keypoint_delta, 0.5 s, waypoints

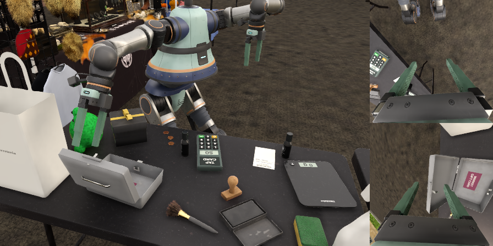R -261 420 631, -21 84 -49, 35 54 77, 66. L 299 386 1233, 0 100 0, 69 0 72, 80. Camera 645, 0 50 87, 100 0 0

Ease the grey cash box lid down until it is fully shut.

R486557466500501500500501500 L500500500
